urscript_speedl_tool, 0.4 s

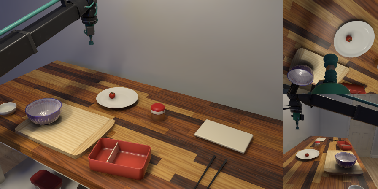R -235 421 1237, 0 100 0, 97 0 24, 40. Camera 676, 0 49 87, 100 1 0

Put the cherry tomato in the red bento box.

speedl(in_tool([-0.126, 0.100, 0.172, 0.00, 0.00, 0.00]), a=5)
rq_move(0)
